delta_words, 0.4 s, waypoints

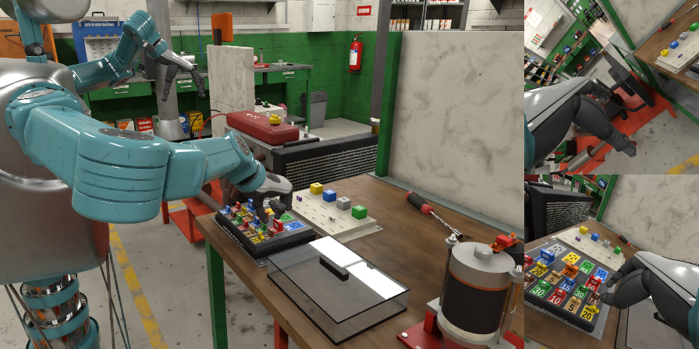R 14 389 760, -4 97 25, 90 -8 44, 6, tips 15 32 124, 15 62 125, 7 43 73. L -240 192 1178, 0 100 0, -87 0 -49, 96, tips 15 12 123, 21 -106 124, 4 -106 125. Base. Camera 480, -1 36 93, 100 2 0

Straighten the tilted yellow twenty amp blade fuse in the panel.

R left 11 down 11 near 21 tipaway 11 ccw 2 tipleft 6 close 1t500500500i500499500m500500500 L right 0 B500500500
